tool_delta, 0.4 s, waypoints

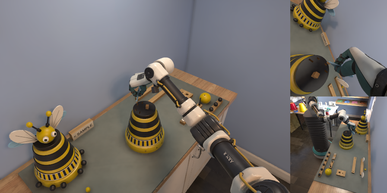R -42 650 815, -3 96 28, -99 -7 14, 0, tips 16 38 124, 23 53 126, 7 52 125, -10 43 56, -22 42 51. Base. Camera 928, -1 63 77, 100 1 0

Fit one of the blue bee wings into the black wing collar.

R500499503500500500501t501519493i498489495m498491495r500500500l500500500 B500500500
